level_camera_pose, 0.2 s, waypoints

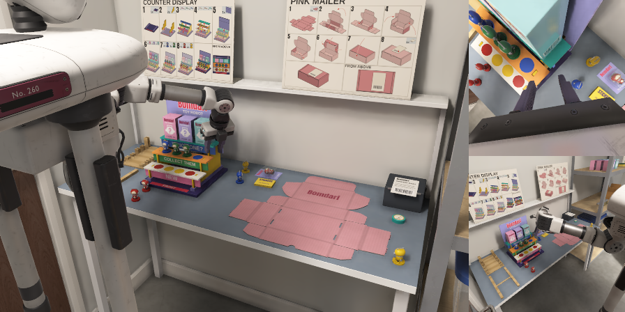R -98 582 1357, -21 90 37, 88 1 48, 45. Base. Camera 737, -2 41 91, 100 4 0
R476646589479590537588501548045 B500500500

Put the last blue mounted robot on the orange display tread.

R485652590469590529567499574045
